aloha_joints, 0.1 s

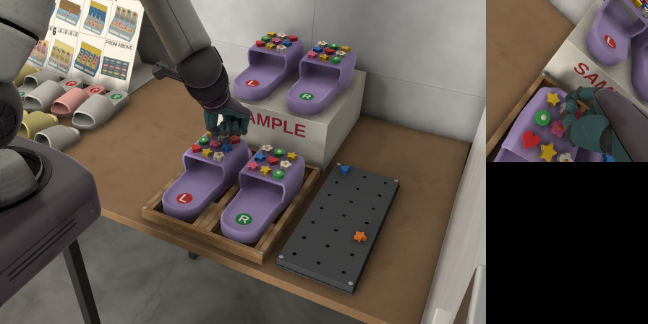R joints 4 43 -14 117 -61 -17 52, 492 -81 75, -14 0 -99, 99 0 -14, 0, tips 32 78 94, 29 110 121, 6 40 64, -10 38 58, -22 38 54. Torso joints 747. Base. Camera -233 -516 656, 71 37 -59, 46 -89 0
[0.067, 0.756, -0.236, 2.039, -1.060, -0.294, 0.909, 0.00, 0.032, 0.078, 0.094, 0.029, 0.110, 0.121, 0.006, 0.040, 0.064, -0.010, 0.038, 0.058, -0.022, 0.038, 0.054, 0.747, 0.000, 0.000, 0.000]

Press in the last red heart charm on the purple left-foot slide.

[0.073, 0.757, -0.226, 2.029, -1.073, -0.284, 0.921, 0.00, 0.032, 0.078, 0.094, 0.028, 0.109, 0.122, 0.006, 0.039, 0.064, -0.010, 0.038, 0.058, -0.022, 0.038, 0.055, 0.747, 0.000, 0.000, 0.000]
